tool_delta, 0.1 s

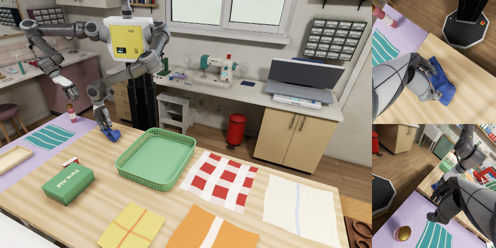R -715 626 1232, 1 100 0, 94 -1 -33, 37, tips 14 24 134, 25 77 135, 7 78 135, -11 78 131. L -452 730 1076, 46 80 -39, 61 -60 -52, 49, tips 13 -18 134, 25 -83 135, 7 -84 135, -11 -84 131. Base. Camera 1658, 1 55 83, 100 -2 0

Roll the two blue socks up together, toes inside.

R500500500500500500501t500500500i500500500m500500500r500500500 L500505493505500499500t500500500i500500500m500500500r500500500 B500500500
